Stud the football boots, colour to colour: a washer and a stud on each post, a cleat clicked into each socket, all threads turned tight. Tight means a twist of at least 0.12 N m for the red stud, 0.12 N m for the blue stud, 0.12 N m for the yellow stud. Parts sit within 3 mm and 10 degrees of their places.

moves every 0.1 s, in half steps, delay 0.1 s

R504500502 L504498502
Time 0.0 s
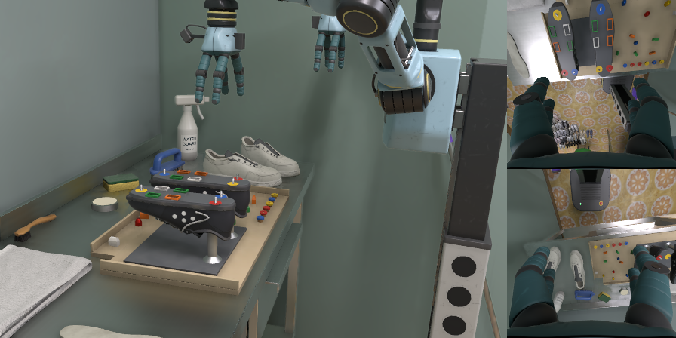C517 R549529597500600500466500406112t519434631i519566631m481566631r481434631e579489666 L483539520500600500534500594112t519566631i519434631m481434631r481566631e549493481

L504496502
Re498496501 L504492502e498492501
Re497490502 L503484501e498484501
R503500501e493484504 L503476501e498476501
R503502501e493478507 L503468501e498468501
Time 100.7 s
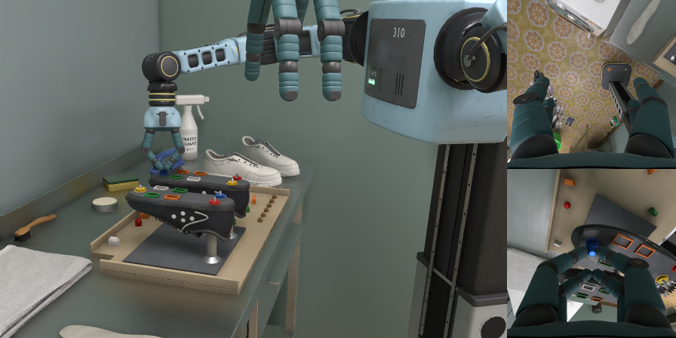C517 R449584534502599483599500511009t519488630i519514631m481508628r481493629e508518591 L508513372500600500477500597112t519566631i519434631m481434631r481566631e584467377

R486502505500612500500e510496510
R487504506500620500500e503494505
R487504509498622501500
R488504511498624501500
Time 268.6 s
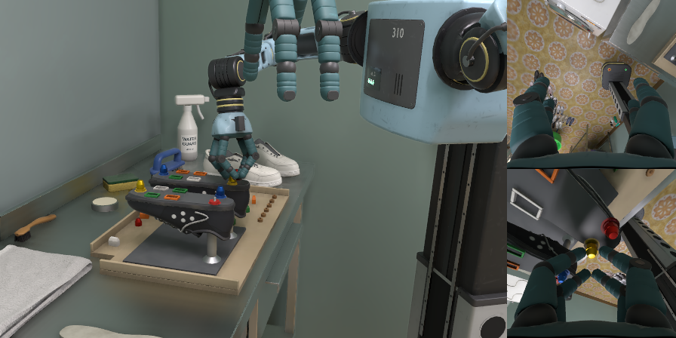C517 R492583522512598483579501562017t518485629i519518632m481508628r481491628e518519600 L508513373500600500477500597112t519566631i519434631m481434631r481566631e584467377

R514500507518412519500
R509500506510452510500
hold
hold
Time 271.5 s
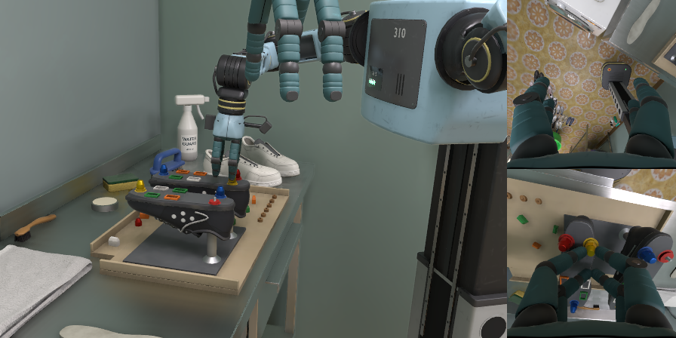C517 R486584526492600502475500403009t519487630i519512630m481506629r481493629e515523597 L508513372500600500477500597112t519566631i519434631m481434631r481566631e584467377

R513504520501632502500
R512504514501596502500
Rt500503499
hold
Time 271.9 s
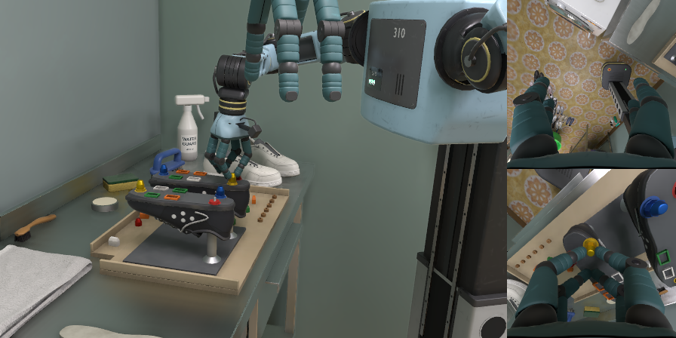C517 R487584528494600507420500440009t519487630i519512630m481506629r481493629e515524597 L508513372500600500477500597112t519566631i519434631m481434631r481566631e584467377

hold
R502504503500502500500
hold
R503502505t500501499i500497499m500499499r500502499
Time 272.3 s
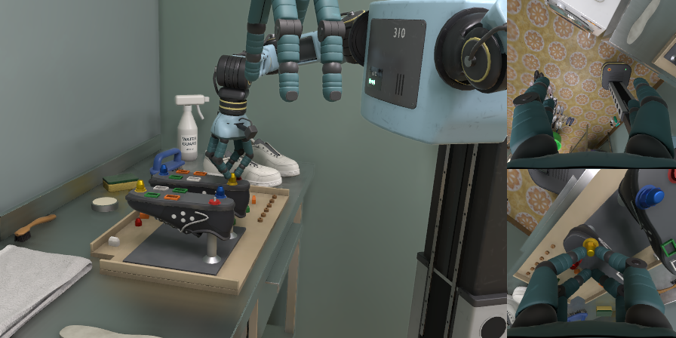C517 R487584528495600507417500444009t519487630i519512630m481506629r481493629e515524597 L508513372500600500477500597112t519566631i519434631m481434631r481566631e584467377

R505502504t501500500i500501500m500499500r500499500
R503500501500476500500t500498500i500502500m500502500r500498500
R498500497502434499500t500496500i500503500m500504500r500496500
R493500490502394499500e496490501
R493500486500372500500t500499500
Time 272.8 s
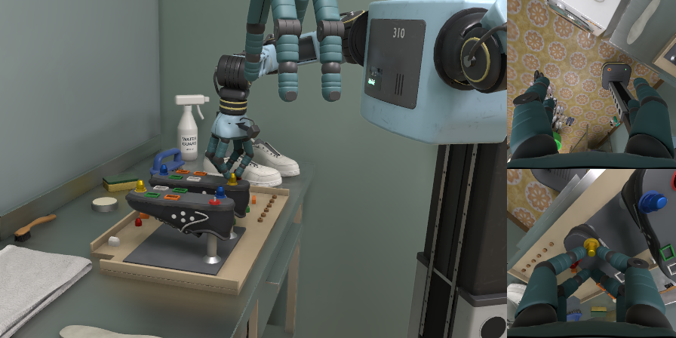C517 R487584528494600506430500428015t519484630i519515631m481509629r481490629e515524597 L508513372500600500477500597112t519566631i519434631m481434631r481566631e584467377

R495500482500364500500t500502500
R499500481500362500500
R502498482500362500500
R505498482500362500500i500501500m500501500r500499500
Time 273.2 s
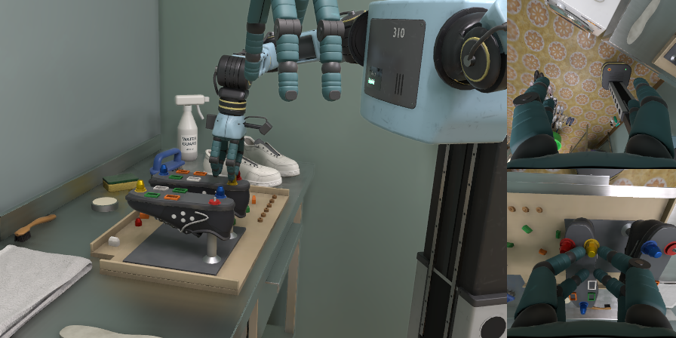C517 R486584525492600500501500400015t519485630i519516631m481510629r481489629e515522597 L508513372500600500477500597112t519566631i519434631m481434631r481566631e584467377

R509500484500362500500t500499501m500504501r500497501
R512500485500362500500t500498501m500505501r500496501
R515500487498360501500i500501500m500505501r500495501e497488499
R519498489498360501500t500498501m500504501e497488499
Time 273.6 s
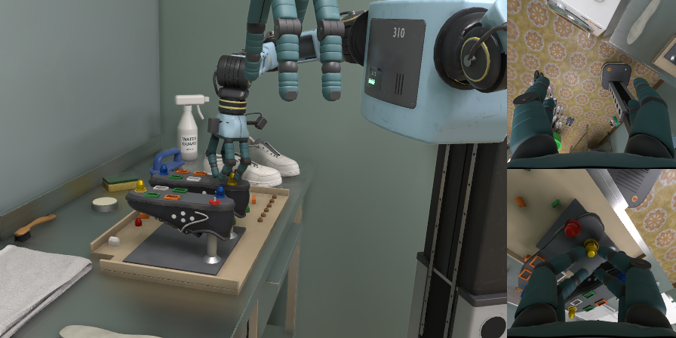C517 R487584522494600494572500431017t519484630i519517631m481514630r481486630e515522597 L508513373500600500477500597112t519566631i519434631m481434631r481566631e584467377

R522498493500362500500m500503501
R522498497500362500500i500501500
R523500501500362500500r500499500
R521500505500360500500m500501500
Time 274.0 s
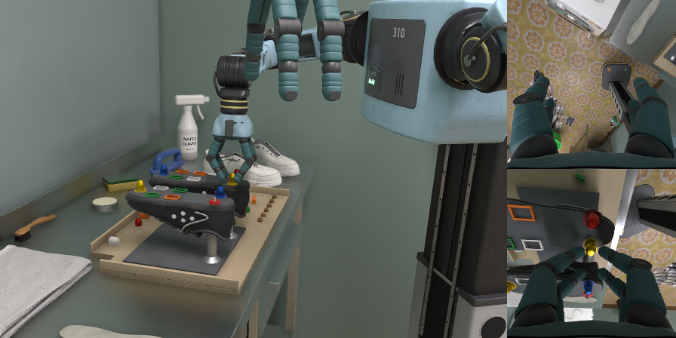C517 R490583520500600492600500504019t519482631i519518631m481517631r481483631e514521597 L508513372500600500477500597112t519566631i519434631m481434631r481566631e584467377

R520500508500362500500
R518498512500362500500
R515498512500386500500
R511500509500428500500
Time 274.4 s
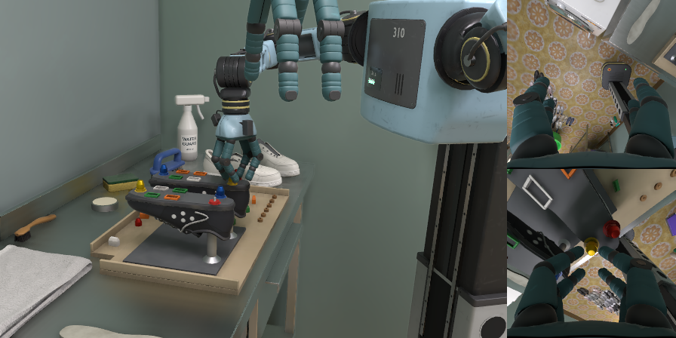C517 R493583522506600495567500574019t519482631i519518631m481518631r481483631e514521597 L508513372500600500477500597112t519566631i519434631m481434631r481566631e584467377

R506500505500466500500
hold
hold
hold
